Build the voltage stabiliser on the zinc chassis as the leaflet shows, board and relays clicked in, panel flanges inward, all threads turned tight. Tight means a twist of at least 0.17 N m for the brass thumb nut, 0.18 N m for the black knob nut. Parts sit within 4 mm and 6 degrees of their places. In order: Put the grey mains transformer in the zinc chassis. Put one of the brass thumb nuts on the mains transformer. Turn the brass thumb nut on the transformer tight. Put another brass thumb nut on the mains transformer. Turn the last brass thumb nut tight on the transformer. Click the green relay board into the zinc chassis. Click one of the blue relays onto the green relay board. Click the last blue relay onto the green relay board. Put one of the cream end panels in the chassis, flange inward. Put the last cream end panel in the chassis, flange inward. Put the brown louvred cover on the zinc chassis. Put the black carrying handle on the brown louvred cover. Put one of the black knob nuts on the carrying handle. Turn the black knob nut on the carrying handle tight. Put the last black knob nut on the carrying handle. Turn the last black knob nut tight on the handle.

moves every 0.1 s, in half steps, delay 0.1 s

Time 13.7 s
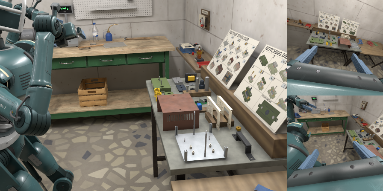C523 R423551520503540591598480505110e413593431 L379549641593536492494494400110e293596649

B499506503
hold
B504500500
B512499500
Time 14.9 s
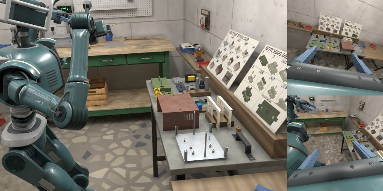C523 R449551526503540592598480506110e444593437 L403549646593536494495494400110e321596654

B568500499
B570500500
B571500500
B570500499
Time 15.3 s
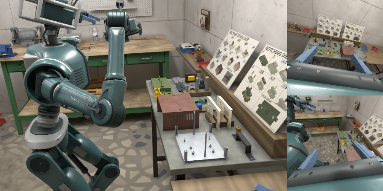C523 R482551528503540592598480506110e473593439 L436549649593536493495494400110e351596656

B568500499
B565500499
B561500500
B556500500
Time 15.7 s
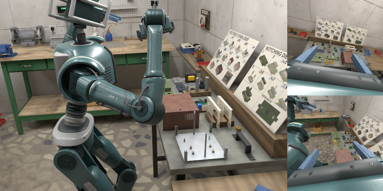C523 R512551530503540592598480506110e502593440 L466549651593536493495494400110e381596658

B551500500
B545500499
B537500499
B529500500
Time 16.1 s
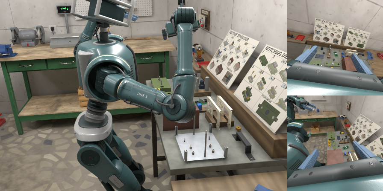C523 R535551531503540592598480506110e525593442 L489549652593536493495494400110e404596660

B520500500
B512500500
hold
hold
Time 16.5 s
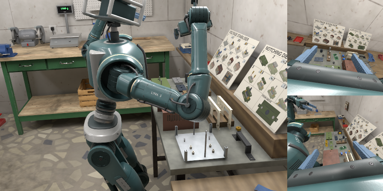C523 R545551532503540592598480506110e534593442 L499549653593536493495494400110e413596660

hold
hold
hold
R508514488496508500500 L512514508500500504460
